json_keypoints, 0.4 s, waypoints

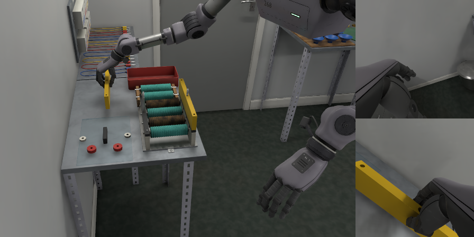R 496 -600 72, 2 2 -100, 96 -27 1, 12, tips 15 32 124, 21 59 126, 5 58 126, -12 58 121, -30 58 109. L 355 387 235, 0 0 -100, -100 0 0, 96, tips 15 12 123, 26 -105 124, 5 -106 125, -16 -106 122, -40 -102 103. Base. Camera 840 729 836, -39 -71 -58, -88 47 2
{"right": {"points": [493.6, -602.8, 191.8, 480.3, -595.6, 71.7, 511.0, -604.3, 72.0], "thumb": [15.3, 31.6, 124.1], "index": [21.5, 58.6, 125.7], "middle": [5.0, 58.3, 125.8], "ring": [-11.8, 58.0, 121.2], "little": [-30.4, 57.9, 108.8]}, "left": {"points": [355.0, 387.1, 355.1, 297.1, 387.1, 235.1, 413.1, 387.0, 235.2], "thumb": [15.0, 12.0, 123.1], "index": [25.9, -105.4, 124.4], "middle": [5.0, -106.2, 125.3], "ring": [-16.1, -106.3, 121.7], "little": [-39.7, -102.0, 103.2]}, "base": [0.0, 0.0, 0.000]}

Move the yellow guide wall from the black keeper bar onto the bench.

{"right": {"points": [494.4, -604.8, 153.9, 486.9, -600.2, 33.8, 506.1, -605.6, 34.0], "thumb": [19.1, 64.5, 109.3], "index": [20.4, 39.9, 117.8], "middle": [5.0, 48.5, 121.3], "ring": [-11.8, 53.3, 120.0], "little": [-30.8, 56.9, 108.6]}, "left": {"points": [355.3, 387.2, 355.3, 297.3, 387.2, 235.3, 413.3, 387.1, 235.3]}, "base": [0.1, -0.2, 0.000]}
